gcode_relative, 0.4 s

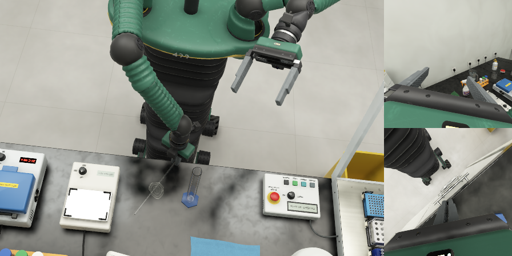R 439 47 12, 0 0 -100, 42 91 0, 6. L 509 222 626, 93 -29 -24, -37 -85 -37, 110. Camera 1141 83 1503, -50 0 -87, -16 98 9

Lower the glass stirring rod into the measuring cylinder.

T1 G91 G1 X2.7 Y2.3 Z55.6 A1.8 B1.7 C-1.4 S0.0
